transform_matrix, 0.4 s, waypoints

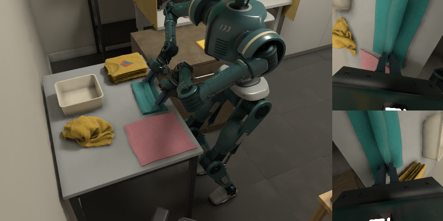R 351 -242 32, 63 0 -78, 77 -6 63, 11. L 364 -52 34, 63 -1 -77, -77 7 -63, 11. Base. Camera 745 963 988, -28 -68 -68, -92 38 0
right matrix: 0.049 0.774 0.631 0.351 0.998 -0.064 0.001 -0.242 0.041 0.630 -0.775 0.032; gripper: 0.011
left matrix: -0.059 -0.770 0.635 0.364 -0.998 0.069 -0.010 -0.052 -0.036 -0.634 -0.773 0.034; gripper: 0.011
base: 0.000 0.000 0.000

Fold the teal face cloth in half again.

right matrix: 0.049 0.774 0.632 0.349 0.998 -0.063 0.000 -0.243 0.040 0.630 -0.775 0.036; gripper: 0.026
left matrix: -0.058 -0.770 0.635 0.362 -0.998 0.068 -0.009 -0.052 -0.036 -0.634 -0.772 0.037; gripper: 0.026
